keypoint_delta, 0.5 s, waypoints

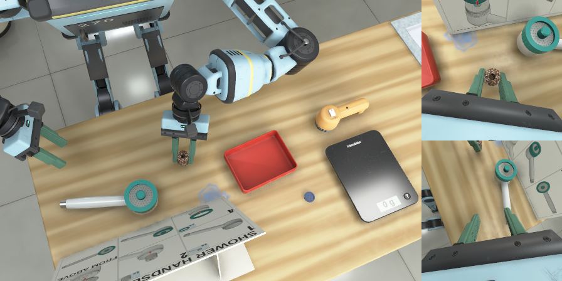R -308 858 336, 55 82 -16, 17 -29 -94, 52. L -32 959 367, -6 83 -56, -100 -1 10, 29. Base. Camera 997, 4 92 40, 100 -4 0

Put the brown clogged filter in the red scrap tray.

R500500500 L583463493556502496499501510
